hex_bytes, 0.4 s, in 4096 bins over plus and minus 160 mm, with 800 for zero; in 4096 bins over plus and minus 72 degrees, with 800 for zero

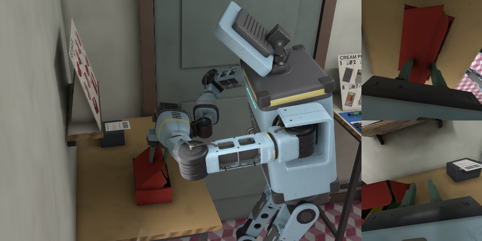R -98 962 1535, -98 13 -16, -16 1 99, 30. L -85 947 1350, -19 98 -4, 96 20 18, 43. Base. Camera 1089, 0 50 87, 100 0 0

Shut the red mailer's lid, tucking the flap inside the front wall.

819815808800800800B997FD8177EE7FE8048059B0800800800
